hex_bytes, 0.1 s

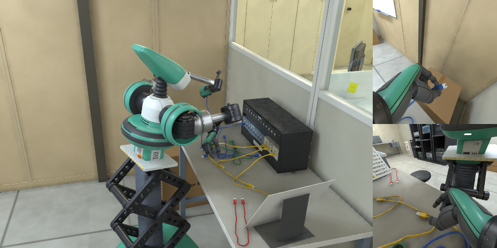R 166 959 1708, 38 76 -53, -79 -4 -62, 14, tips 15 27 124, 15 67 125, 7 44 74, -10 40 66, -21 39 60. L 150 784 2247, 25 69 68, 94 0 -34, 1, tips 18 -35 124, 19 -58 125, 7 -45 63, -10 -43 56, -22 -42 51. Base. Camera 1776, 0 41 91, 100 0 0

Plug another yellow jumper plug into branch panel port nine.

81D7F4840800800800DF77FE8187F97FB7E87FA800800800800800800800800800800800800800800800FFF800800800800800800800800800800800800800800800800800800
